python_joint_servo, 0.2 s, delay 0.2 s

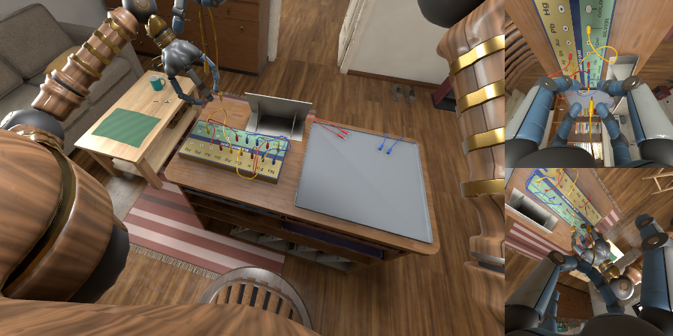R joints -12 113 -81 57 110 -95 -16, 624 318 526, 0 26 -97, -1 97 26, 0, tips 0 -7 164, 116 0 177, 0 8 164, -116 0 177. L joints 69 72 -69 99 103 -98 -103, 645 371 250, 0 -51 -86, 70 61 -36, 51, tips 0 35 179, 35 0 179, 0 -35 179, -35 0 179. Torso joints 291. Base. Camera 104 27 723, 52 17 -83, 31 -95 0
right.servo_j([-0.206, 1.980, -1.413, 0.996, 1.921, -1.661, -0.284])
right.gripper.move(0.000)
right.move_thumb(0.000, -0.007, 0.164)
right.move_index(0.116, 0.000, 0.177)
right.move_middle(0.000, 0.008, 0.164)
right.move_ring(-0.116, 0.000, 0.177)
left.servo_j([1.207, 1.265, -1.204, 1.733, 1.791, -1.707, -1.802])
left.gripper.move(0.051)
left.move_thumb(0.000, 0.035, 0.179)
left.move_index(0.035, 0.000, 0.179)
left.move_middle(0.000, -0.035, 0.179)
left.move_ring(-0.035, 0.000, 0.179)
torso.move(0.291)
base.move(0.000, 0.000, 0.000)

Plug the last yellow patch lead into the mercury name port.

right.move_thumb(0.000, 0.000, 0.159)
right.move_middle(0.000, -0.002, 0.157)
left.servo_j([1.204, 1.263, -1.201, 1.741, 1.788, -1.702, -1.800])
left.gripper.move(0.048)
left.move_thumb(0.000, 0.032, 0.179)
left.move_index(0.033, 0.000, 0.179)
left.move_middle(0.000, -0.032, 0.179)
left.move_ring(-0.032, 0.000, 0.179)
